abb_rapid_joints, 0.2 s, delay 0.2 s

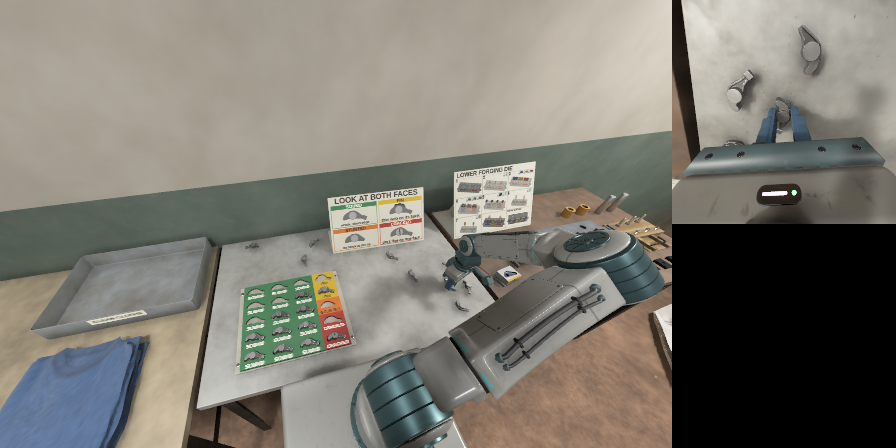R joints 84 61 44 102 -60 44 -26, 375 -407 19, 0 0 -100, -32 95 0, 19. Torso joints 570. Base. Camera 4 130 787, 71 -18 -68, -24 -97 0
MoveAbsJ [83.8,61.0,43.8,101.8,-60.4,44.1,-25.9], vmax, fine, tool0;
g_MoveTo 19.3;
Set_torso [570.1];
Set_base [0.0,0.0,0.0];

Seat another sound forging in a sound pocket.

MoveAbsJ [83.5,58.5,44.8,101.9,-57.4,47.8,-26.3], vmax, fine, tool0;
g_MoveTo 0.6;
